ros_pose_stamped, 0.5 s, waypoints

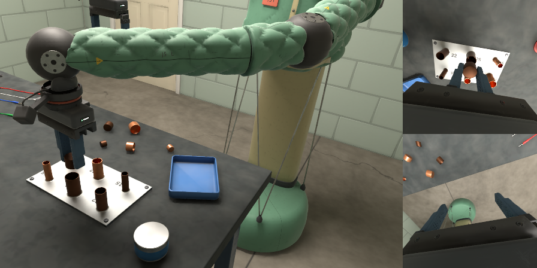R 681 -315 217, 0 0 -100, 0 -100 0, 110. L 1030 -52 93, 0 1 -100, 0 -100 -1, 29. Camera 1339 439 469, -74 -46 -49, -56 82 7
right_pose: {position: {x: 0.6813, y: -0.3154, z: 0.2174}, orientation: {x: -1.000, y: 0.000, z: 0.001, w: 0.001}}
right_gripper: {position: 0.1100}
left_pose: {position: {x: 1.0301, y: -0.0517, z: 0.0926}, orientation: {x: -1.000, y: 0.000, z: 0.000, w: 0.004}}
left_gripper: {position: 0.0291}

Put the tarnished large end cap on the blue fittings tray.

right_pose: {position: {x: 0.6808, y: -0.3153, z: 0.2177}, orientation: {x: -1.000, y: 0.000, z: 0.001, w: 0.000}}
left_pose: {position: {x: 0.8723, y: 0.0721, z: 0.0909}, orientation: {x: -1.000, y: 0.000, z: 0.001, w: 0.002}}
left_gripper: {position: 0.0005}
